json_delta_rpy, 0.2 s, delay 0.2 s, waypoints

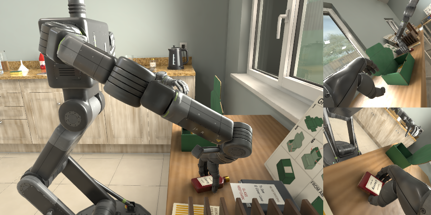R 475 -297 776, -2 3 -100, -33 94 3, 55, tips 15 10 125, 21 79 126, 4 81 126, -12 80 122, -28 80 110. L 394 272 911, 38 -55 -74, -43 61 -67, 51, tips 15 -14 125, 21 -80 125, 4 -80 125, -12 -80 122, -27 -82 109. Base. Camera 373 -920 1216, -6 95 -29, 100 6 -3

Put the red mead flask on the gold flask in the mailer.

{"right": {"position": {"x": -0.3, "y": -0.4, "z": -0.1}, "grip": 0.39, "thumb": {"thumb_x": 1.1, "thumb_y": 22.3, "thumb_z": -2.7}, "index": {"index_x": 0.0, "index_y": -10.2, "index_z": -1.3}, "middle": {"middle_x": 0.0, "middle_y": -8.6, "middle_z": -1.6}, "ring": {"ring_x": 0.0, "ring_y": -2.5, "ring_z": -1.0}, "little": {"little_x": 0.0, "little_y": -3.1, "little_z": 0.0}}, "left": {"position": {"x": 0.2, "y": -0.2, "z": 0.0}, "rotation": {"roll": 0.6, "pitch": 0.4, "yaw": -0.4}, "grip": 0.54, "thumb": {"thumb_x": 0.1, "thumb_y": 0.0, "thumb_z": 0.0}, "index": {"index_x": 0.0, "index_y": 0.2, "index_z": 0.0}, "middle": {"middle_x": 0.0, "middle_y": 0.2, "middle_z": 0.0}, "ring": {"ring_x": 0.0, "ring_y": 0.2, "ring_z": 0.0}, "little": {"little_x": -0.1, "little_y": 0.7, "little_z": 0.0}}}
